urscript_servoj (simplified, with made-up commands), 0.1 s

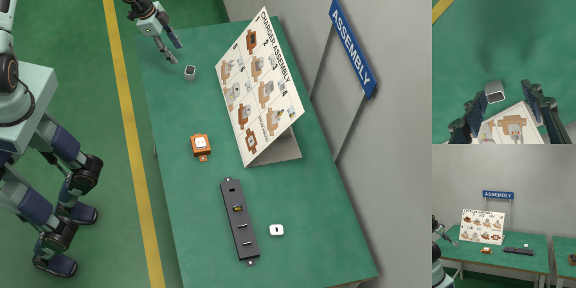R joints -103 60 -59 105 54 29 19, 394 433 86, 46 3 -89, -6 100 1, 60. Torso joints 381. Base. Camera 779 -770 1508, -9 52 -85, 97 24 4
servoj([-1.8001, 1.0506, -1.0269, 1.8384, 0.9479, 0.5038, 0.3268])
rq_move(144)
set_torso([0.381])
set_base([0.000, 0.000, 0.0000])

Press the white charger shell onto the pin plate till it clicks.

servoj([-1.7075, 1.0477, -1.0202, 1.8156, 0.9805, 0.5011, 0.2347])
